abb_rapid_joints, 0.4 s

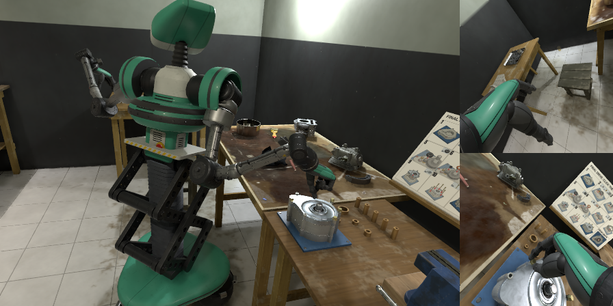R joints -24 2 103 120 68 -91 -35, 29 -602 102, 6 -3 -100, 81 -59 7, 0, tips 7 40 124, 25 53 125, 6 45 70, -10 42 62, -21 41 55. L joints 5 50 79 90 59 -115 -44, 241 677 226, 0 0 -100, -100 0 0, 96, tips 15 12 123, 21 -106 124, 4 -106 125, -13 -107 122, -28 -104 102. Torso joints 200. Base. Camera -838 -746 581, 81 44 -39, 50 -86 6
T_ROB_R: MoveAbsJ [-24.2,2.4,102.6,120.2,68.1,-91.5,-34.6], vmax, fine, tool0;
T_ROB_R: g_MoveTo 0.0;
T_ROB_R: Set_thumb [6.6,40.4,123.8];
T_ROB_R: Set_index [25.2,53.4,125.5];
T_ROB_R: Set_middle [6.2,44.9,70.0];
T_ROB_R: Set_ring [-10.0,41.6,62.1];
T_ROB_R: Set_little [-21.4,40.5,55.3];
T_ROB_L: MoveAbsJ [4.9,50.1,78.9,90.1,58.7,-115.1,-43.7], vmax, fine, tool0;
T_ROB_L: g_MoveTo 96.0;
T_ROB_L: Set_thumb [15.0,12.0,123.1];
T_ROB_L: Set_index [21.1,-105.7,124.2];
T_ROB_L: Set_middle [4.0,-106.2,125.3];
T_ROB_L: Set_ring [-12.6,-106.9,121.5];
T_ROB_L: Set_little [-28.1,-104.4,102.2];
Set_torso [199.8];
Set_base [0.0,0.0,0.0];

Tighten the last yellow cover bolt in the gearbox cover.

T_ROB_R: g_MoveTo 0.1;
T_ROB_R: Set_thumb [14.7,44.6,122.8];
T_ROB_R: Set_index [21.4,48.4,123.8];
T_ROB_R: Set_middle [6.2,44.8,70.0];
T_ROB_R: Set_ring [-10.1,41.6,61.3];
T_ROB_R: Set_little [-21.9,40.6,55.4];
Set_base [0.0,-0.2,0.0];
